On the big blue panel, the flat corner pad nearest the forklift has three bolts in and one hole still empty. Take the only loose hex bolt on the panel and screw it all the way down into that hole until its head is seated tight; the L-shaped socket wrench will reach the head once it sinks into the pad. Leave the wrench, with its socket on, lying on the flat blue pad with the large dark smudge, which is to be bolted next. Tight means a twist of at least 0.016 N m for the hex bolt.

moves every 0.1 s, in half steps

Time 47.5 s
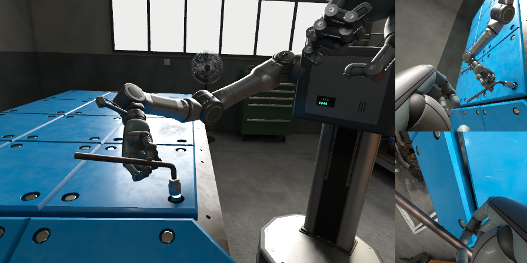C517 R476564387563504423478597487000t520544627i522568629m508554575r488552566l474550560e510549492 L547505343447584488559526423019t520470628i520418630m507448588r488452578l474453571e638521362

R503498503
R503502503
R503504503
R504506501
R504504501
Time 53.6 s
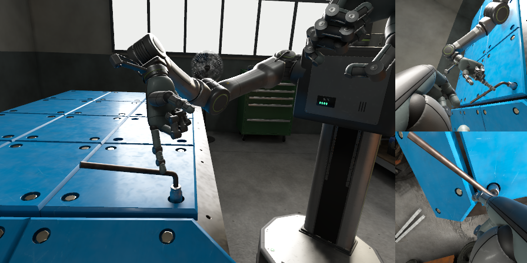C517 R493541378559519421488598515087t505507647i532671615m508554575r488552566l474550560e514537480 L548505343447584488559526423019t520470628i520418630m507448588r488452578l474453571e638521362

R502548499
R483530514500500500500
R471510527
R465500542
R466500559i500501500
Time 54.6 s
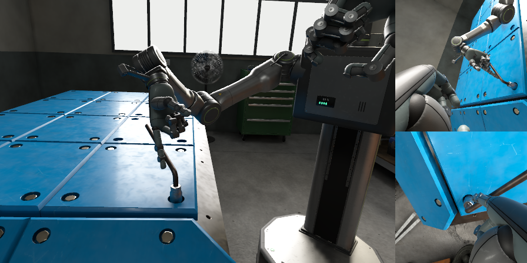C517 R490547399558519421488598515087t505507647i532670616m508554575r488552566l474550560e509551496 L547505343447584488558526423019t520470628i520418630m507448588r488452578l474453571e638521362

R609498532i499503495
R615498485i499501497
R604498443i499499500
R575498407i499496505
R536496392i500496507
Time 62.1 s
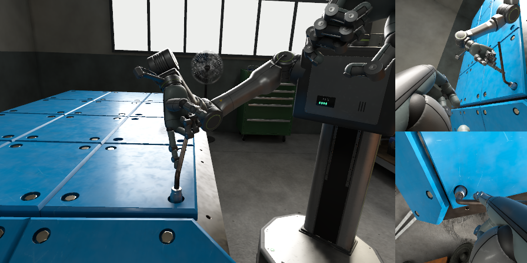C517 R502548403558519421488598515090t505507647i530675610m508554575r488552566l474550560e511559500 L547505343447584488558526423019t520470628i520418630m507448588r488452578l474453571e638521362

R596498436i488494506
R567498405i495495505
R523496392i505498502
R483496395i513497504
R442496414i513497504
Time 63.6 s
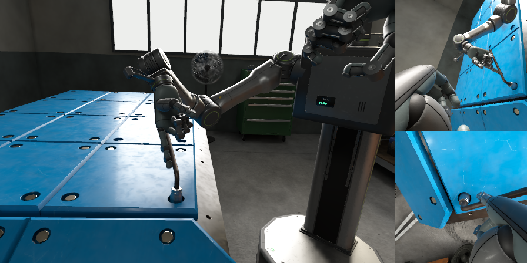C517 R496548402558519421488598515091t505507647i525678606m508554575r488552566l474550560e509555499 L547505344447584488558526423019t520470628i520418630m507448588r488452578l474453571e638521362

R618498487i510495507
R605496447i512492510
R574496411i511487514
R536494392i508487514
R493496390i503487513
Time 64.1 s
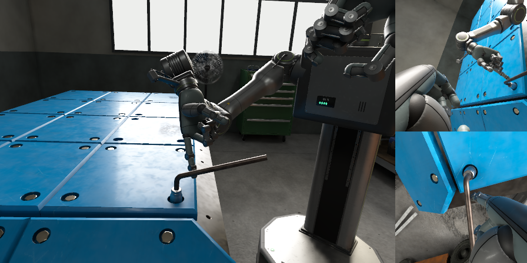C517 R512548391559519422489598516087t505507647i538669617m508554575r488552566l474550560e519560489 L547505343447584488559526423019t520470628i520418630m507448588r488452578l474453571e638521362

R455494404i497491509
R420498437i492502498
R398498472i494509492
R391498518i497509491
R398498556i500507492
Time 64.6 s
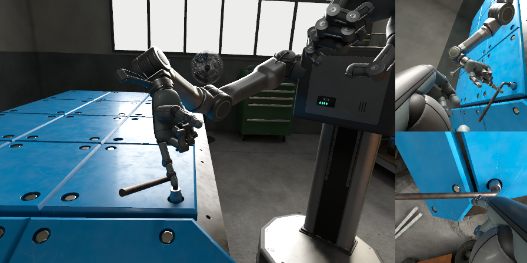C517 R497547378561518423489598515085t505507647i528665622m508554575r488552566l474550560e516543479 L548505343447584488559526423019t520470628i520418630m507448588r488452578l474453571e638522362

R421502592i506505494
R454504614i508505494
R496506613i511505493
R526506603i509506492
R548506579i503509490
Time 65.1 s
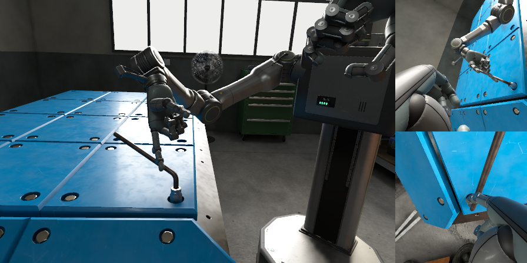C517 R490547396559518421488598514083t505507647i540661624m508554575r488552566l474550560e509550494 L548505343447584488558526423019t520470628i520418630m507448588r488452578l474453571e638521362

R554506557i492513486 L503498503
R552506536i489513486
R544500519i488510487 L504498501
R529498508i493501499
R516498503i496494509 L502498501
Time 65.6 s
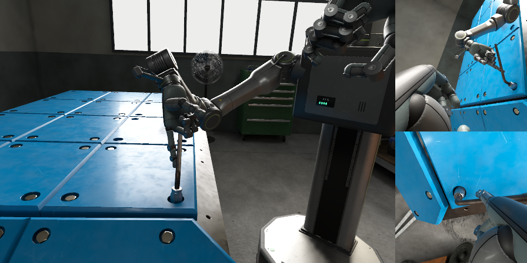C517 R499548404559519422488598515091t505507647i529677606m508554575r488552566l474550560e510559501 L547505343447584488558526423019t520470628i520418630m507448588r488452578l474453571e638522362

Ri500491513
Ri504488514
Ri507493508
Ri507499500
R504496501i505504495 L504498501
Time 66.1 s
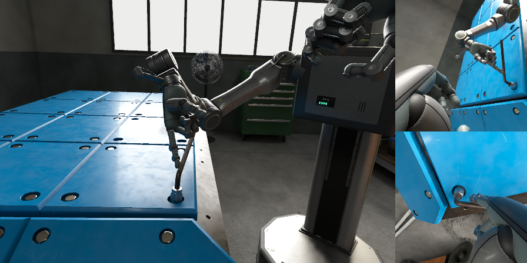C517 R500548404559519422488598515086t505507647i537668619m508554575r488552566l474550560e510559501 L547505343447584488559526423019t520470628i520418630m507448588r488452578l474453571e638521362

R506498502i499505494
R508498502i496503496
R512498501i495500500
R515498500
R516498501
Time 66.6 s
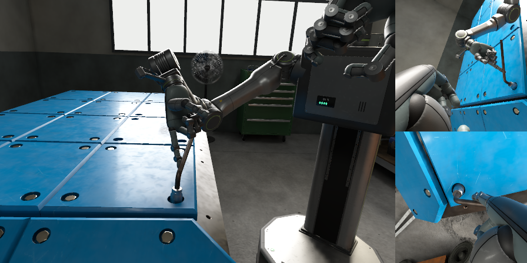C517 R501548404559519422488598515088t505507647i533672614m508554575r488552566l474550560e511559501 L547505343447584488559526423019t520470628i520418630m507448588r488452578l474453571e638521362

R517498499i498498502
R517496499i497497504
R518496497i495495505
R516496496i496495506
R516496496
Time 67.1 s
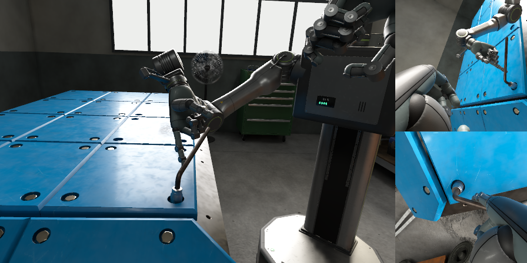C517 R504548404559519422488598515087t505507647i531670615m508554575r488552566l474550560e512561500 L547505343447584488559526423019t520470628i520418630m507448588r488452578l474453571e638521362

R516496494
R519496493i499497503
R519496493i499498501
R519496491i500499500
R519496491i499497503
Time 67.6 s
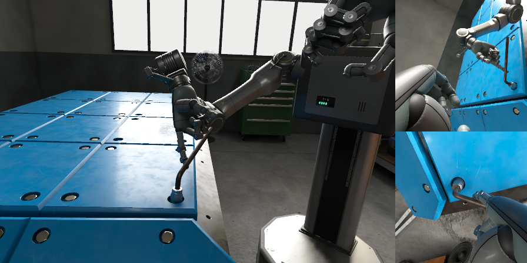C517 R506548402559520422487598516089t505507647i533673611m508554575r488552566l474550560e513562499 L547505343447584488559526423019t520470628i520418630m507448588r488452578l474453571e638522362

R519496491i498495506
R504498501500500500500i497494508
R501496502i496495507
R501496502499500498500i494496506
Ri495495507
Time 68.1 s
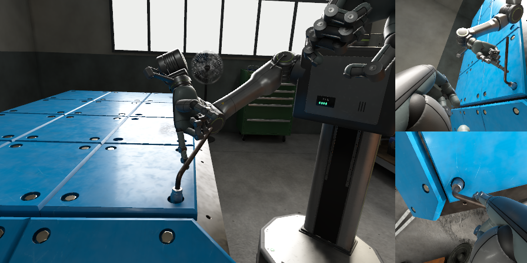C517 R506549402559521422487598516089t505507647i532674612m508554575r488552566l474550560e513562498 L547505343447584488559526423019t520470628i520418630m507448588r488452578l474453571e638522362

Ri495492509
Ri495490512
R507494498t505502500i494490511m500499503r500499503l501499503 L504498501
R497490503t512506497i487452533m499498514r500496513l501496511
R481488509497500495500t512510491i487446535
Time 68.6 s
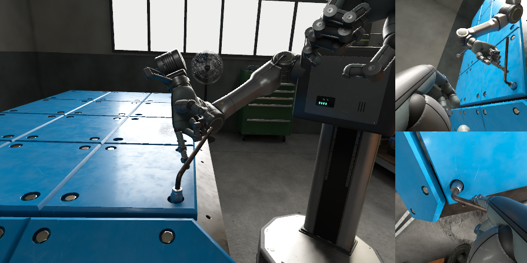C517 R505549403559522422486598517083t510510647i530669618m508552579r488549571l474548564e513562499 L547505343447584488559526423019t520470628i520418630m507448588r488452578l474453571e638522362

R466486517t508512483
R461480518496498493500t503507487
R465484519496498491500t501503492i495470516 L512494503
R468500516498498487500t501504496i497476512
R475518514497496482500t502508497
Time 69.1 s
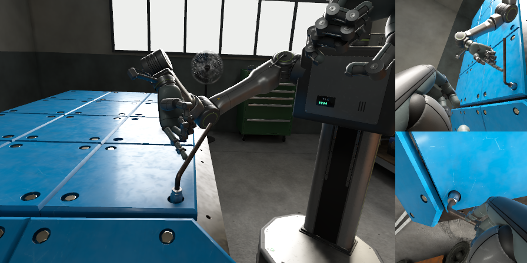C517 R495549408561519423491598516050t519523629i520631645m507552588r488548579l474546571e508557504 L548505344447584487559526423019t520470628i520418630m507448588r488452578l474453571e639522362

R478532512500496479500t502510499
R483534514500496479500t500503499i499491503 L500500500
R487532515499498481500t500506497i500481504m501500497r500501497l501501498
R489532516501498484500t501517493i500464503m501500496r500500496l501501497
R492532514501496484500t502522492i501458500m500500496
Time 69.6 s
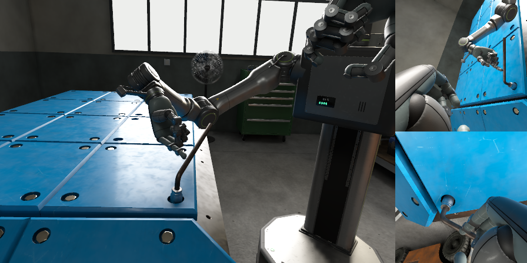C517 R491556411564511424502599517023t521536626i519602653m508552586r488548576l475547569e507558507 L547505343447584488558526423019t520470628i520418630m507448588r488452578l474453571e638522362

R494532513501496482500t502518493i502467496m500500496r500500497l501500497
R494534513501496482500t502510496i502485494m500500496r500500497l501500497
R496534513501496482500t499484508i498547497m500500505r500500504l500499503 L502498501
R497534512501496482500t498481509i497548500
R499536510503496482500i498533499
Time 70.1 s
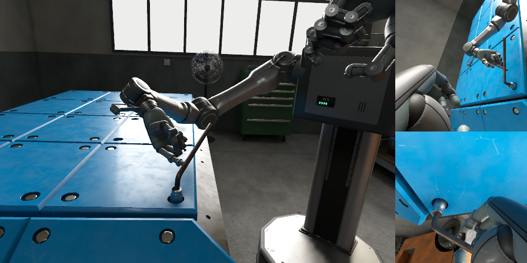C517 R490563414568502427515597518022t521540626i518607651m507552587r489548577l475546570e508559507 L548505343447584488559526423019t520470628i520418630m507448588r488452578l474453571e638522362

R501536511503496484500i499501498
R501532511503496484500i500492499
R504530509502496486500i500490499
R502520507501496490500i500490496
R503510505500498494500i500490490
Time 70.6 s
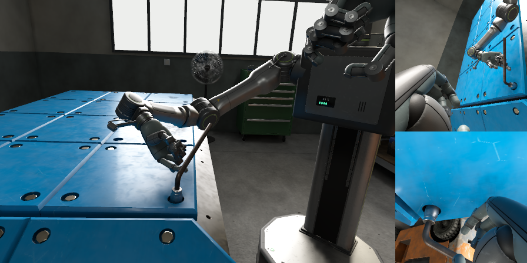C517 R490570415570495429527594520024t520534628i518598647m507552588r488548578l475546571e508559506 L547505343447584488559526423019t520470628i520418630m507448588r488452578l474453571e638522362

Ri500490485
Ri501491485
Ri502492491
Ri501491496
Ri501493499
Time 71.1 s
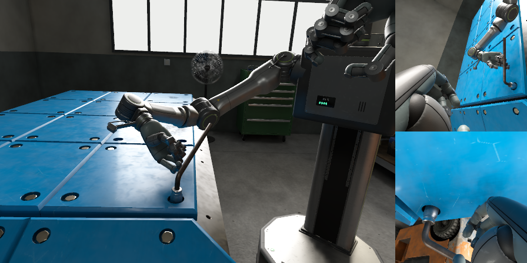C517 R490570416570494429527594520016t520534628i520583630m507552588r488548578l475546571e508559506 L548505343447584488559526423019t520470628i520418630m507448588r488452578l474453571e638522362

Rt501508496i501493496m500500498r500500498l500501499
Rt502518492i503486493m500500496r500500496l501500497
Rt503523490i504482491l501500497
Rt501514494i502487495m500500496r500500496l501501497
R507496498502500501500t498484507i497509507m500500503r500500503l500500502
